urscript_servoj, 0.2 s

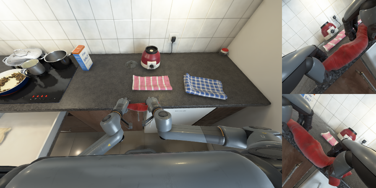R joints 19 54 -77 127 -28 -65 89, 425 -63 910, 31 7 -95, 93 18 31, 16, tips 17 33 123, 25 65 125, 6 66 124, -14 62 121. L joints -14 35 -48 124 -35 -46 59, 427 78 910, 37 -9 -93, -90 21 -38, 15, tips 17 -33 122, 25 -62 124, 6 -66 124, -14 -61 121. Torso joints 746. Base. Head -2 55. Camera 122 -2 1490, 57 -2 -82, -3 -100 0
servoj([0.3387, 0.9436, -1.3424, 2.2119, -0.4815, -1.1421, 1.5619]) # right
rq_move(211) # right
set_thumb([0.017, 0.033, 0.123]) # right
set_index([0.025, 0.065, 0.125]) # right
set_middle([0.006, 0.066, 0.124]) # right
set_ring([-0.014, 0.062, 0.121]) # right
servoj([-0.2478, 0.6150, -0.8325, 2.1695, -0.6149, -0.8049, 1.0275]) # left
rq_move(216) # left
set_thumb([0.017, -0.033, 0.122]) # left
set_index([0.025, -0.062, 0.124]) # left
set_middle([0.006, -0.066, 0.124]) # left
set_ring([-0.014, -0.061, 0.121]) # left
set_torso([0.746])
set_base([0.000, 0.000, 0.0000])
set_head([-0.0334, 0.9612])

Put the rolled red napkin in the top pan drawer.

servoj([0.3396, 0.9426, -1.3419, 2.2107, -0.4792, -1.1419, 1.5613]) # right
rq_move(217) # right
set_thumb([0.017, 0.035, 0.122]) # right
set_index([0.025, 0.063, 0.123]) # right
set_middle([0.006, 0.066, 0.125]) # right
set_ring([-0.014, 0.061, 0.121]) # right
servoj([-0.2457, 0.6146, -0.8322, 2.1670, -0.6133, -0.8044, 1.0274]) # left
rq_move(255) # left
set_thumb([0.018, -0.039, 0.121]) # left
set_index([0.025, -0.059, 0.124]) # left
set_middle([0.006, -0.065, 0.124]) # left
set_base([0.000, 0.000, 0.0003])
